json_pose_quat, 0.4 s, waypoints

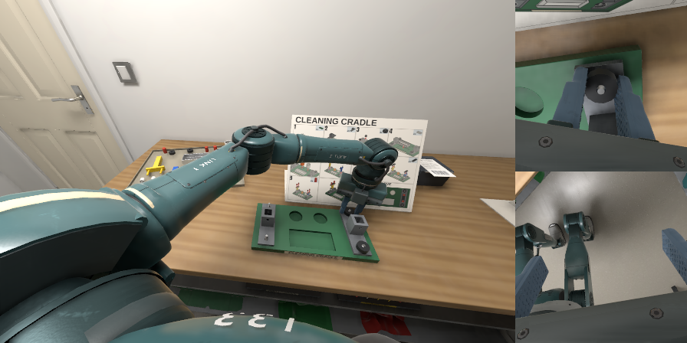R 329 -319 322, 0 0 -100, 0 -100 0, 110. L 553 4 38, 0 0 -100, 10 -100 0, 27. Base. Head 34 37. Camera 102 48 461, 66 44 -60, 55 -83 0
{"right": {"position": [0.329, -0.319, 0.322], "rotation": [0.000, 1.000, 0.000, 0.000], "gripper": 0.110}, "left": {"position": [0.553, 0.004, 0.038], "rotation": [0.000, 0.999, 0.049, 0.000], "gripper": 0.027}, "base": [0.000, 0.000, 0.000], "head": [0.585, 0.648]}

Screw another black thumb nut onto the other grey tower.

{"left": {"position": [0.553, 0.004, 0.041], "rotation": [0.000, 0.999, 0.052, 0.000], "gripper": 0.041}, "head": [0.583, 0.648]}
